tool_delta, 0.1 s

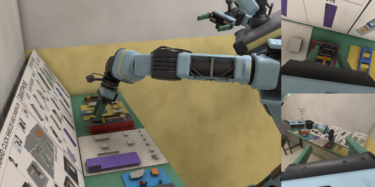R 308 140 1524, -75 7 -65, -63 -37 69, 110. L -192 452 1223, -43 89 -12, -25 1 97, 57. Base. Camera 501, -1 29 96, 100 4 0

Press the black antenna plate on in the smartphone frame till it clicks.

R500500500 L502500496 B500500500
